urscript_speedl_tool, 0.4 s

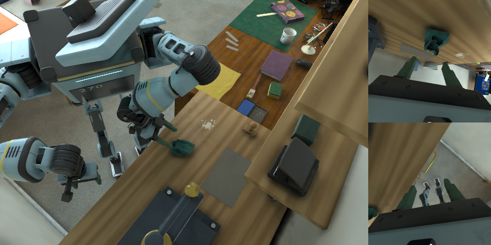R -303 858 277, 0 100 1, -98 0 -20, 70. L -13 861 470, 75 64 -18, 22 1 98, 65. Base. Camera 1827, 4 85 53, 100 -4 0

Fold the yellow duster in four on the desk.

speedl(in_tool([0.001, -0.063, 0.000, 0.00, 0.00, 0.71]), a=5) # right
rq_move(109) # right
speedl(in_tool([-0.022, -0.063, 0.020, -0.12, 0.60, -0.25]), a=5) # left
rq_move(126) # left
set_base([0.000, 0.000, 0.000])
